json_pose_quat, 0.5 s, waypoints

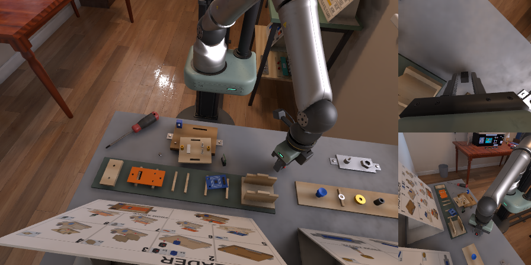R 530 277 784, 0 0 -100, -66 75 0, 32. Camera 874 52 1359, -59 -6 -80, -14 99 3
{"arm": {"position": [0.530, 0.277, 0.784], "rotation": [0.001, -0.352, 0.936, 0.001], "gripper": 0.032}}

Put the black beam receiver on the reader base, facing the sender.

{"arm": {"gripper": 0.000}}
